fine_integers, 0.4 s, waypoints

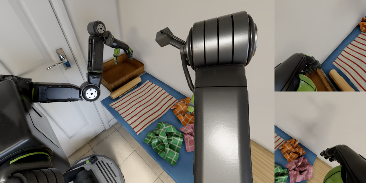R 477 -336 386, 0 0 -100, 100 0 0, 96, tips 15 -12 123, 21 106 124, 4 106 125, -13 107 122, -28 104 102. L 567 158 235, 0 1 -100, -97 23 1, 72, tips 15 -5 125, 21 -91 126, 4 -92 125, -12 -90 122, -27 -90 109. Base. Camera 192 -406 669, 44 54 -72, 74 -67 -4
47744,-33637,38600,-22199,-22195,1,9600,1496,-1202,12307,2111,10564,12424,395,10632,12533,-1254,10667,12163,-2814,10435,10223,56700,15837,23547,-19470,24648,135,7161,1521,-504,12489,2095,-9103,12591,406,-9226,12537,-1241,-9030,12159,-2680,-9045,10870,0,0,0

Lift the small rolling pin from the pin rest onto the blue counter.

47725,-33698,38567,-22199,-22187,-4,9600,1492,-1200,12307,2112,10562,12425,393,10631,12533,-1256,10666,12164,-2816,10434,10224,56599,15712,22749,-18352,25440,35,6554,1548,-542,12476,2093,-8812,12514,410,-8757,12534,-1244,-8865,12159,-2748,-9098,10839,-4,18,-4
